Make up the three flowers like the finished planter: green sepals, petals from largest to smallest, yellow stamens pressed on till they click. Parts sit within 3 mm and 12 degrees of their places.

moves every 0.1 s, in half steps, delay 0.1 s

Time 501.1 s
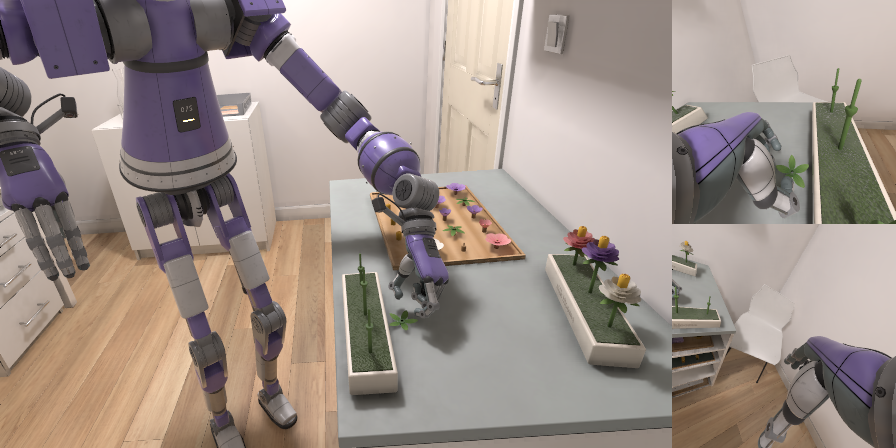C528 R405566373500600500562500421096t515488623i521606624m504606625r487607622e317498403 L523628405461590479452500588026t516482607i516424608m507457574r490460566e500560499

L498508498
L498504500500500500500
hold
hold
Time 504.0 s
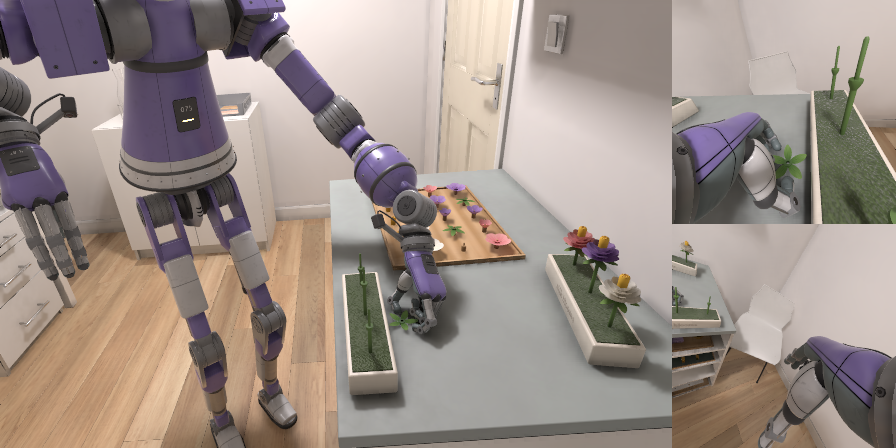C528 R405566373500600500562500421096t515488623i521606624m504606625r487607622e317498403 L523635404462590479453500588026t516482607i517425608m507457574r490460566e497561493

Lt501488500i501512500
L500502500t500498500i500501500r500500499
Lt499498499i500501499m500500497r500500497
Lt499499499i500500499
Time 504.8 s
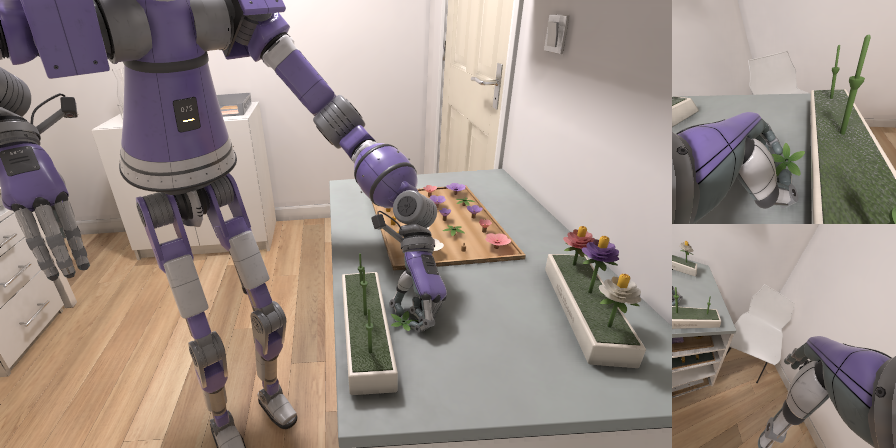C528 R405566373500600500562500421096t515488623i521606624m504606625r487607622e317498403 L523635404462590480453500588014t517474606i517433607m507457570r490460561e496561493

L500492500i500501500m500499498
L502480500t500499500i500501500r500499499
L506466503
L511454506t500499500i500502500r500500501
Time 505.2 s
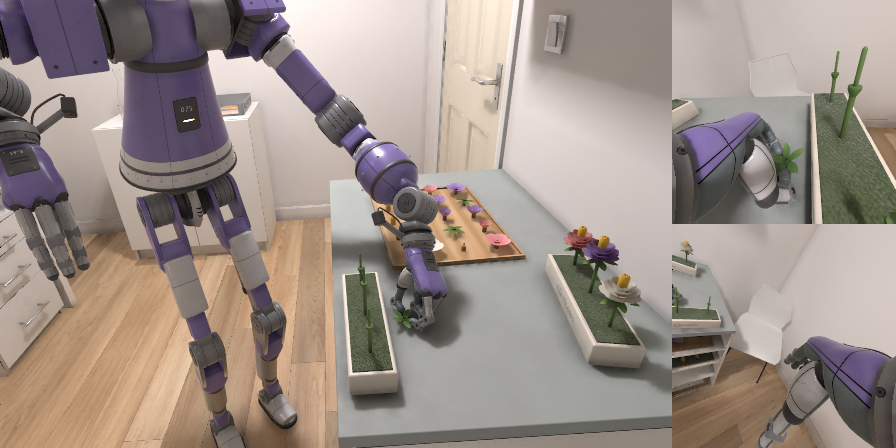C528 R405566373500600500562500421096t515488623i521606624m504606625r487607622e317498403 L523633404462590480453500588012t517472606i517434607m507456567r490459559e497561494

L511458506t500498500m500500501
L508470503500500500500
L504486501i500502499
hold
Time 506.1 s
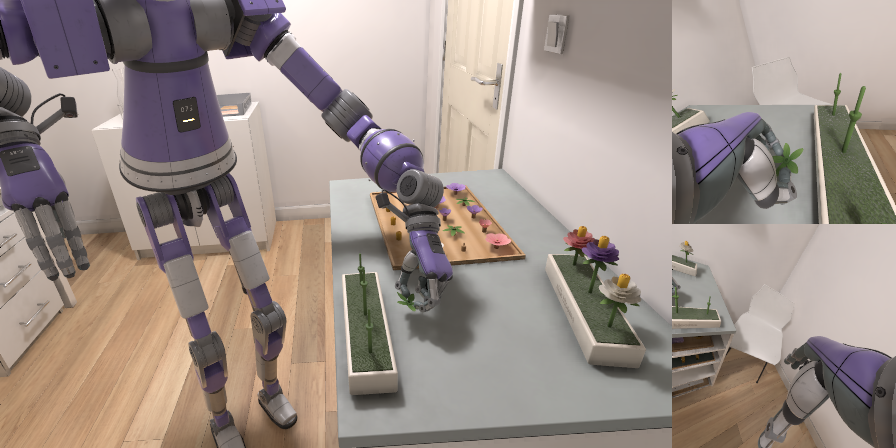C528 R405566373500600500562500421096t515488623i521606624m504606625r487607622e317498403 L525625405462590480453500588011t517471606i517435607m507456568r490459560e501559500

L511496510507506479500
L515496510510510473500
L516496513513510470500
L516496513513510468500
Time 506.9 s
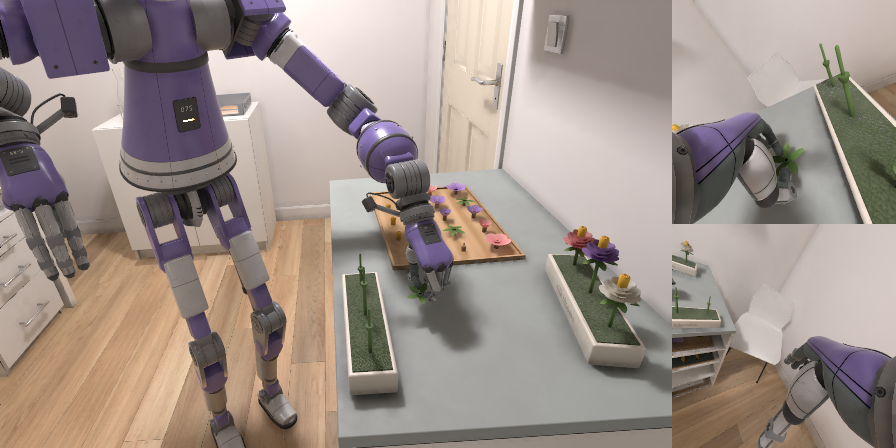C528 R405566373500600500562500421096t515488623i521606624m504606625r487607622e317498403 L532624410497600495465504594011t517471606i517435607m507456568r490459560e504558504

L516498515513510468500
L516498515513510468500
L516498515511512467500
L516500517511512465500
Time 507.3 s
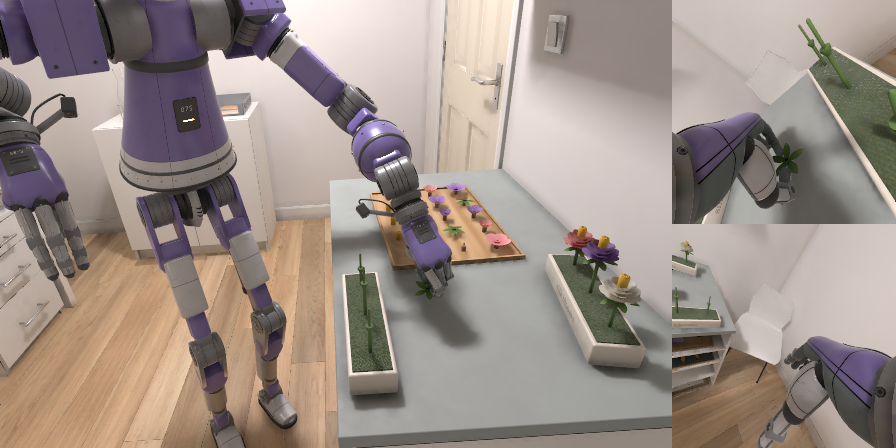C528 R405566373500600500562500421096t515488623i521606624m504606625r487607622e317498403 L537623414524597504474502597011t517471606i517435607m507456568r490459560e505558506

L514500514513510466500
L516500515513510468500e501500504
L516500515513512470500
L518500517513512468500
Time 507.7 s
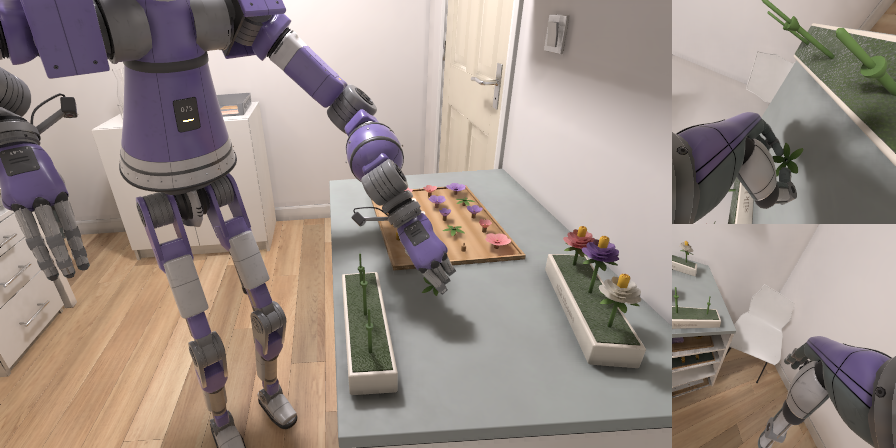C528 R405566373500600500562500421096t515488623i521606624m504606625r487607622e317498403 L541623417548587509483499598011t517471606i517435607m507456568r490459560e504558507

L516502517511510465500
L516502517511510467500
L516502515513512468500
L518502515513512468500
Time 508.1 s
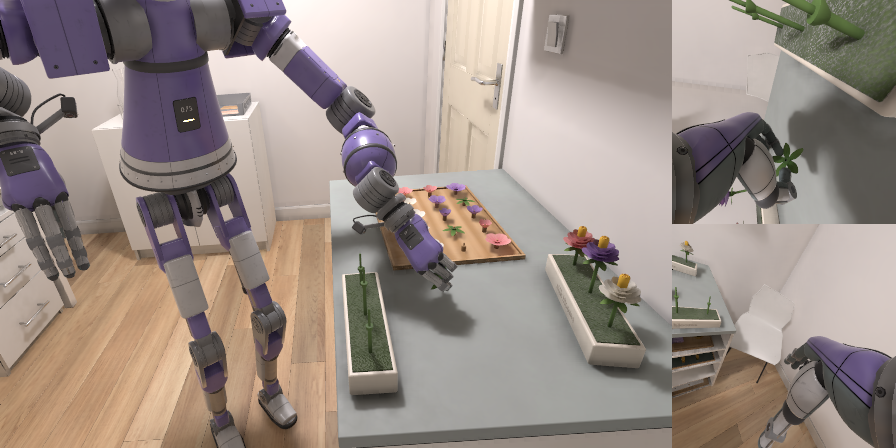C528 R405566373500600500562500421096t515488623i521606624m504606625r487607622e317498403 L545622421566574512489494599011t517471606i517435607m507456568r490459560e504560509

L518504517511510465500
L518504517511510467500
L520504517513510468500
L520506517513510468500
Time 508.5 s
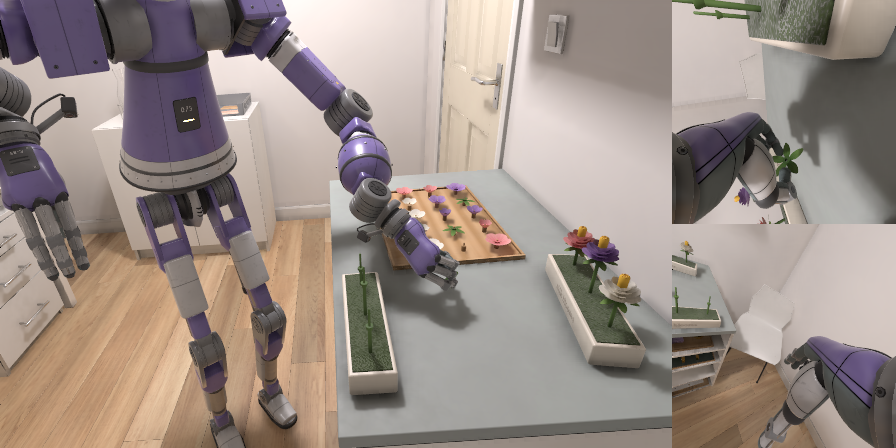C528 R405566373500600500562500421096t515488623i521606624m504606625r487607622e317498403 L550622424583555511495488599011t517471606i517435607m507456568r490459560e502561510

L518508517511512467500
L518510517511512467500
L514510514510510471500
L511512510507506479500
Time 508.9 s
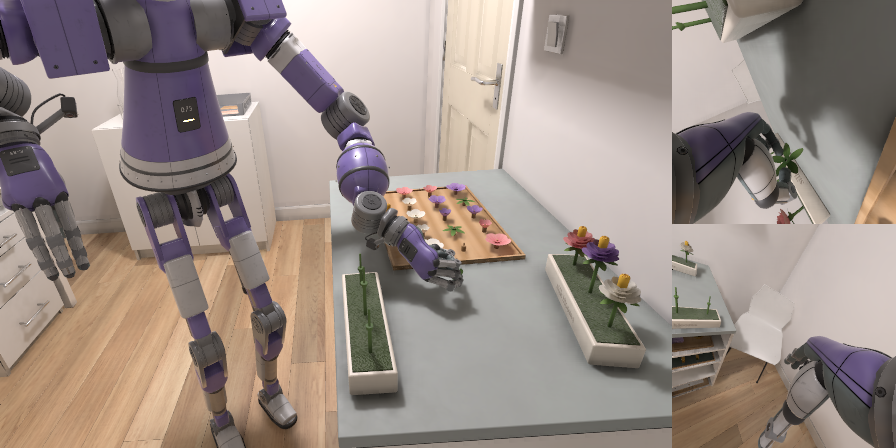C528 R405566373500600500562500421096t515488623i521606624m504606625r487607622e317498403 L555623428595530507499479598011t517471606i517435607m507456568r490459560e500563511

L507510507504504486500
L503510505503502492500
L502506502
hold
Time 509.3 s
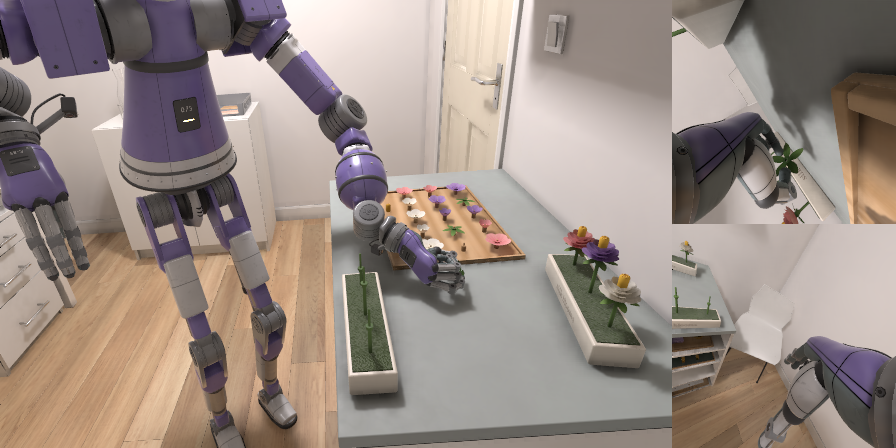C528 R405566373500600500562500421096t515488623i521606624m504606625r487607622e317498403 L556625429598521506500476597011t517471606i517435607m507456568r490459560e498564510

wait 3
L500502500
L500504500
L498506500
L494504499500500502500
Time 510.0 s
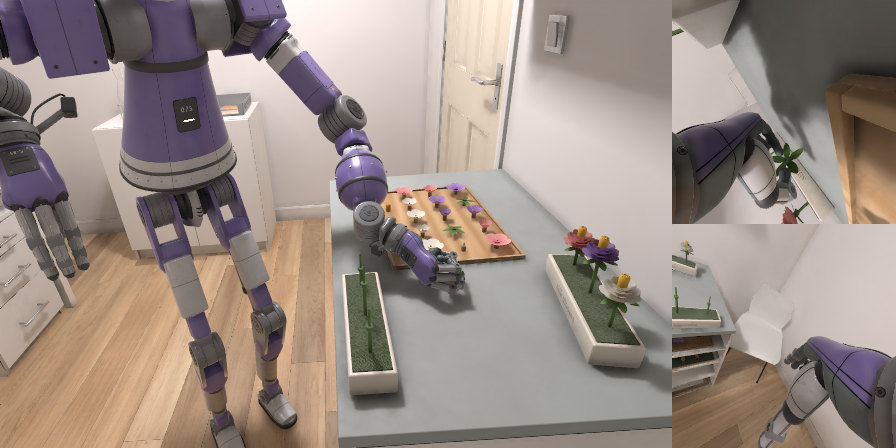C528 R405566373500600500562500421096t515488623i521606624m504606625r487607622e317498403 L556625429598521506500476597011t517471606i517435607m507456568r490459560e498564510

L490504501t501498499
L488502500500500502500
L488504498500500502500i500502500r500500501
L490504499500500502500e504496501
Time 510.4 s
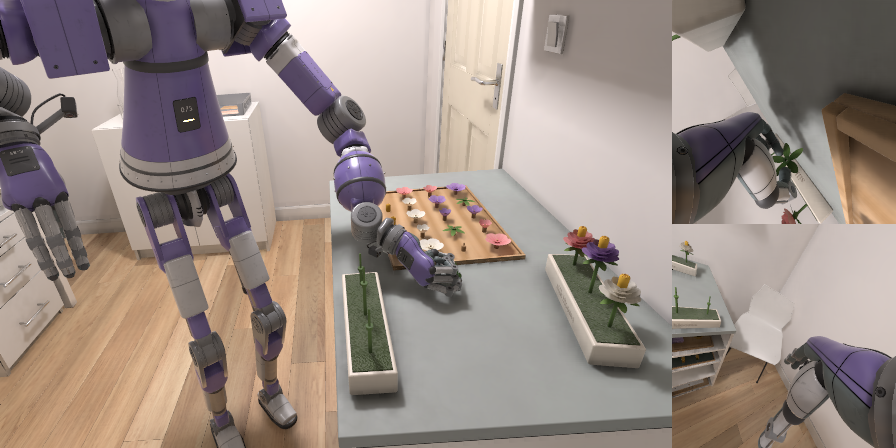C528 R405566373500600500562500421096t515488623i521606624m504606625r487607622e317498403 L555626429597522506500476597011t517471606i517435607m507456568r490459560e498565510

L488504500499500504500e504498501
L488506500
L488506500
L486508500500500502500
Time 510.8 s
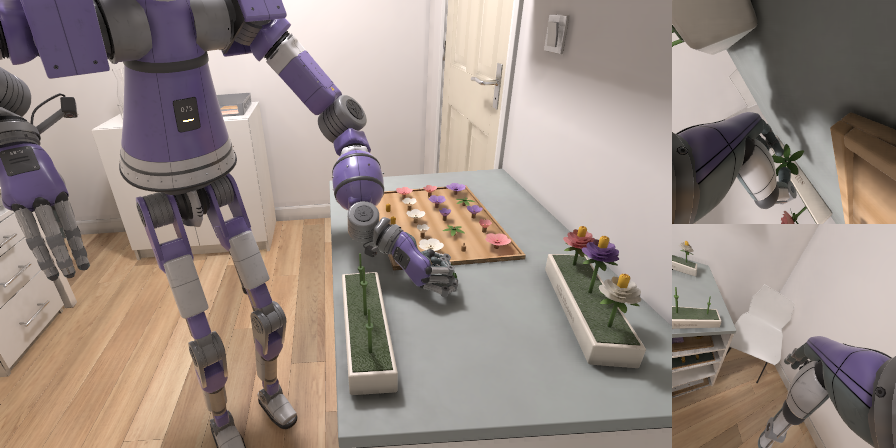C528 R405566373500600500562500421096t515488623i521606624m504606625r487607622e317498403 L553626429597524506500477597010t517471606i517435608m507456568r490459561e498565510

L504502501m500500501
Li501503498
Lt502498500
hold
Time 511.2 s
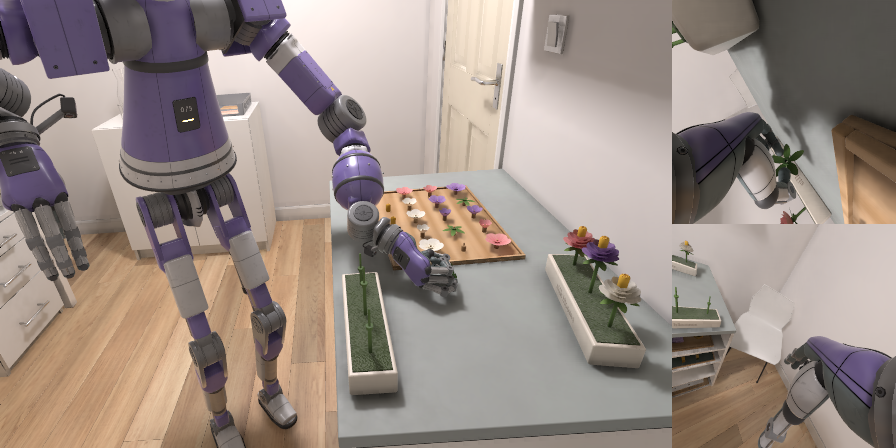C528 R405566373500600500562500421096t515488623i521606624m504606625r487607622e317498403 L553626429597525506500477597010t516471606i517435608m507456569r490459561e498565510

hold
hold
L504500501502500498500
L508496501505500495500
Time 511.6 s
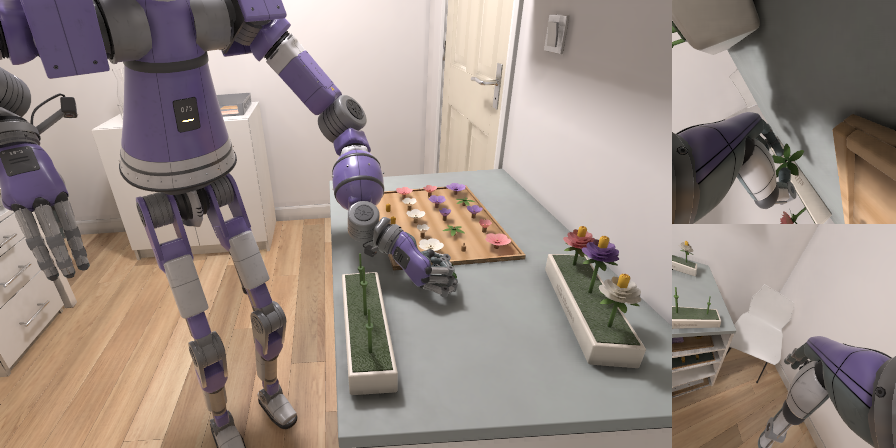C528 R405566373500600500562500421096t515488623i521606624m504606625r487607622e317498403 L553626429597525506500477597011t517471606i518435608m507456569r490459561e498564510

L512496500507500491500
L516498498508500489500
L516500498510502487500
L518500501510502487500
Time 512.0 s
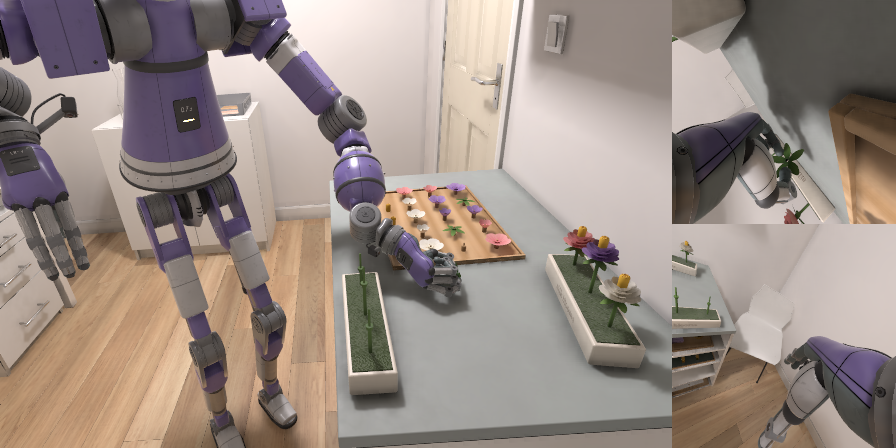C528 R405566373500600500562500421096t515488623i521606624m504606625r487607622e317498403 L555625429598519507499472596010t517471606i518435608m507456569r490459561e498564508

L518500501510500489500
L514502500507500491500
L510504499505500493500
L506504499505500495500
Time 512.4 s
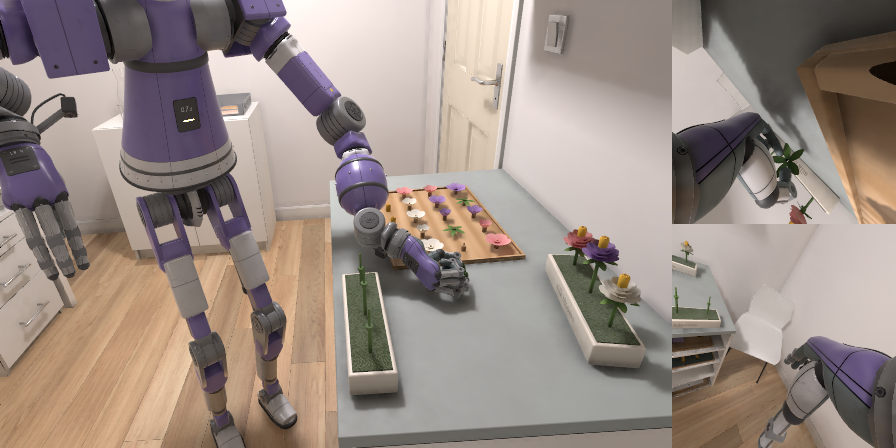C528 R405566373500600500562500421096t515488623i521606624m504606625r487607622e317498403 L558625429599511507497466594010t517471606i518435608m507456569r490459561e497564505

hold
L500500500
hold
hold
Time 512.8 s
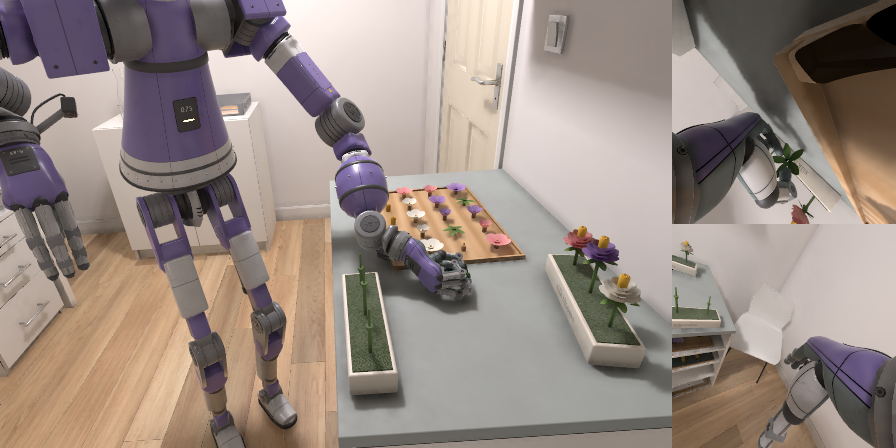C528 R405566373500600500562500421096t515488623i521606624m504606625r487607622e317498403 L560626429599508507496464593010t517471606i518435608m507456569r490459561e497565504

hold
L490502502
L477502505
L465502505
L457500506t500498499i500502499
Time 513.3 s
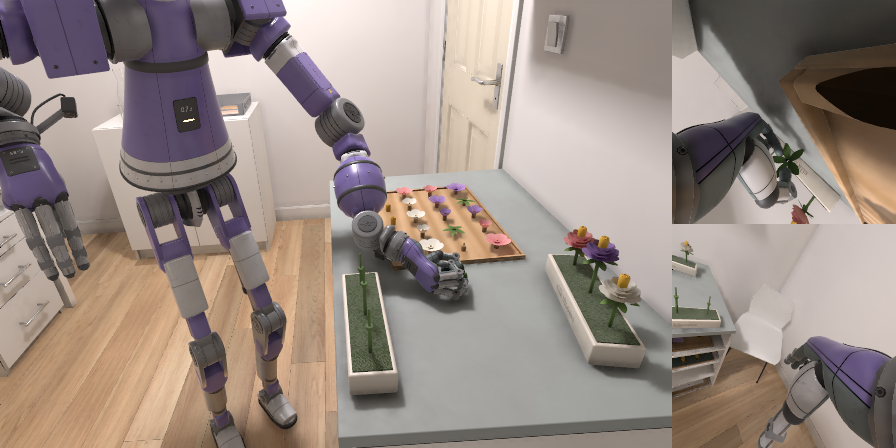C528 R405566373500600500562500421096t515488623i521606624m504606625r487607622e317498403 L557626429599508507496464593010t517471606i518435608m507456569r490459561e496565505

L453500505t500499500i500501500
L459500506t500501500i500499500
L473496504t500502500i500498500
L490494502t500503501i500498500
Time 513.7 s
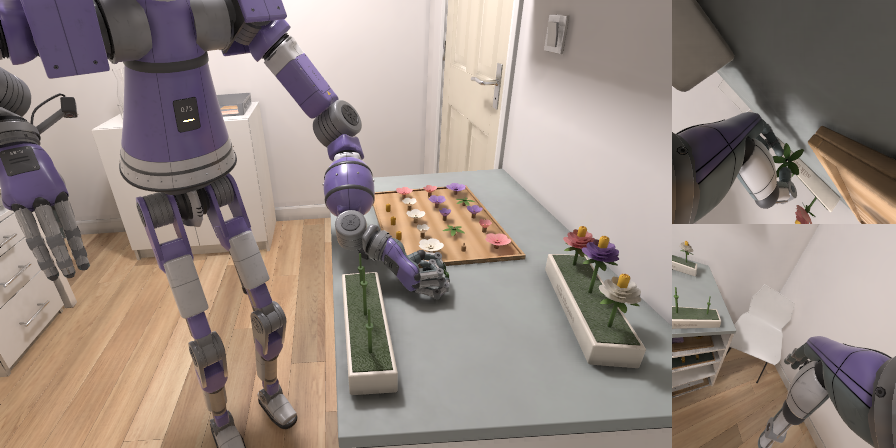C528 R405566373500600500562500421096t515488623i521606624m504606625r487607622e317498403 L549626430599508507496464593010t517471606i518435608m507456569r490459561e495567509

L498496500t500503500i500497500
Lt499506500i499495500m500500501r500500501
Lt498510501i499490499m500500503r500501503
Lt498509501i499492500m500500504r500501504
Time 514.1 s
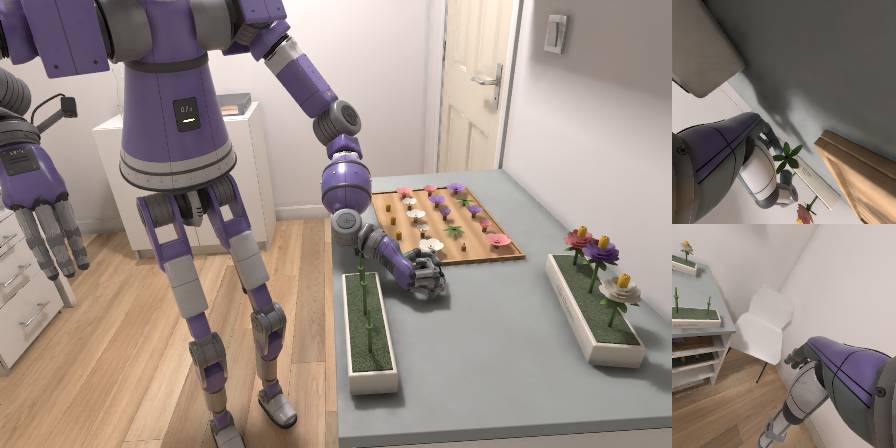C528 R405566373500600500562500421096t515488623i521606624m504606625r487607622e317498403 L547625430599508507496464593017t517475607i517431608m507456569r490459561e495567510

Lt499505500i499495500
Lm500500502r500500502
Lt501500499
L498500500
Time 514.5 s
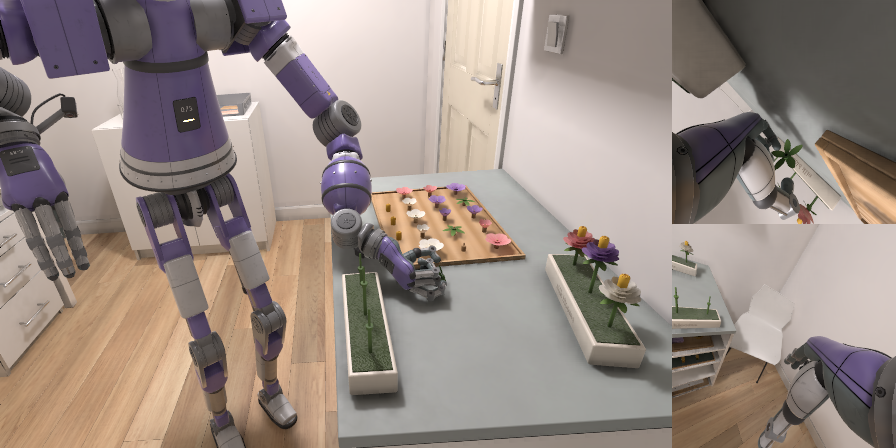C528 R405566373500600500562500421096t515488623i521606624m504606625r487607622e317498403 L547625430599508507496464593029t515483607i516423608m506456573r490460565e495567509

L496500501499500504500m500500501
L492500501499500506500
L490500502499500508500
L490500502499500508500
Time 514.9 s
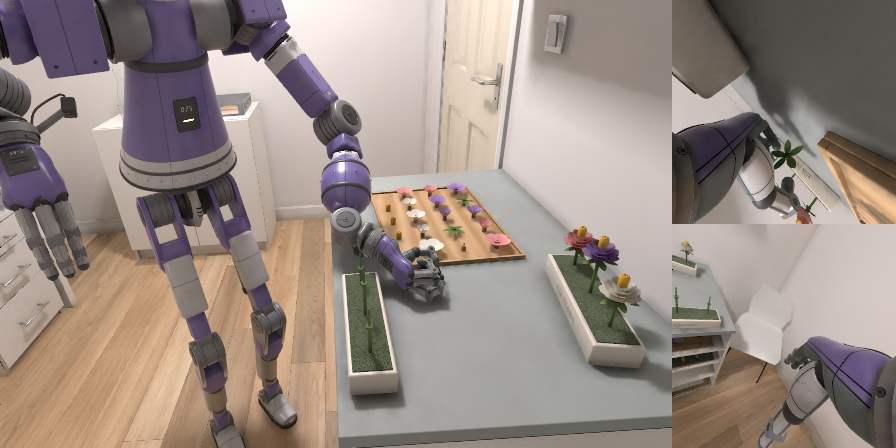C528 R405566373500600500562500421096t515488623i521606624m504606625r487607622e317498403 L546625430599510507497464593029t516483607i516423608m506456574r490460566e495567510

L490500501499500508500
L492500501501500508500
hold
hold
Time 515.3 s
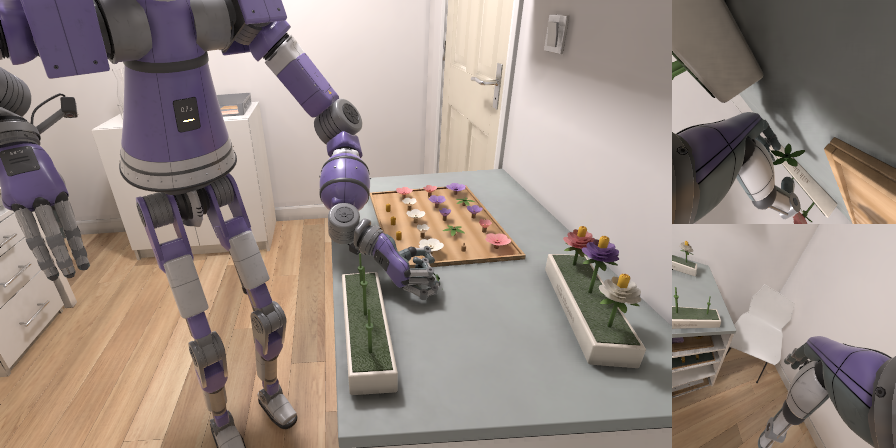C528 R405566373500600500562500421096t515488623i521606624m504606625r487607622e317498403 L544625431598516507499464593029t516483607i516423608m506456574r490460566e496567512

hold
L496502497499500506500
L493504495498500512500
L491504491497500518500
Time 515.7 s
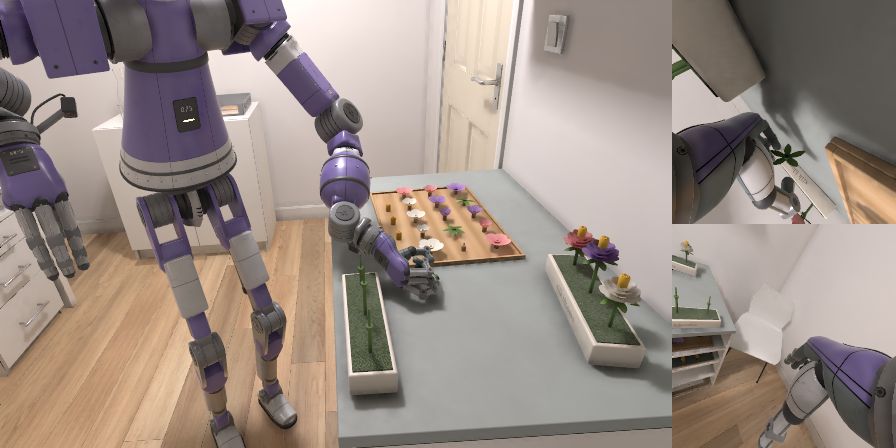C528 R405566373500600500562500421096t515488623i521606624m504606625r487607622e317498403 L543625431598517507500464593029t516483607i516423608m506456574r490460566e496566512

L490504488499500522500
L488504488498500524500
L487504490498500524500
L489504490498500524500
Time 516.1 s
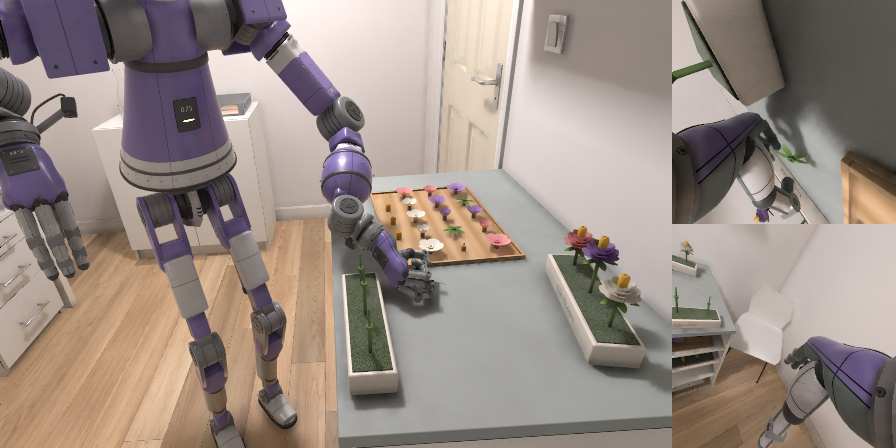C528 R405566373500600500562500421096t515488623i521606624m504606625r487607622e317498403 L541627429594533507505466594029t516483607i516423608m506456574r490460566e497565513

L491504493499500520500
L495502495
L498500498499500504500
hold
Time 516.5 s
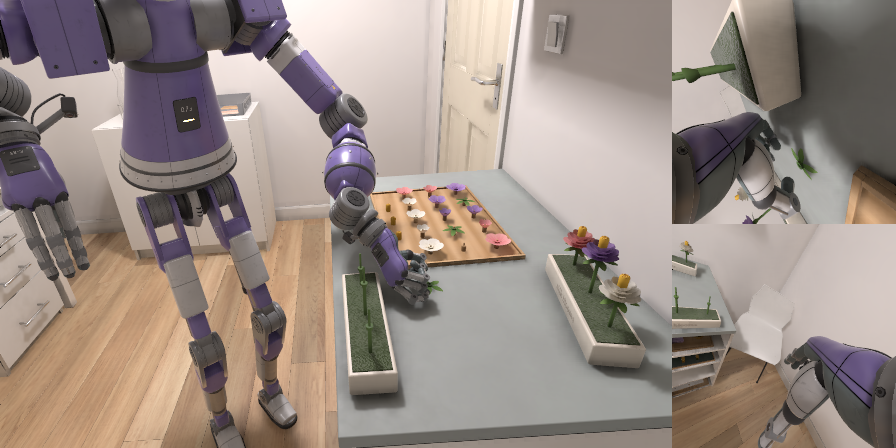C528 R405566373500600500562500421096t515488623i521606624m504606625r487607622e317498403 L539628427589545506510468594029t516483607i516423608m506456574r490460566e499564513

hold
hold
L500486500e510490501
L500470500
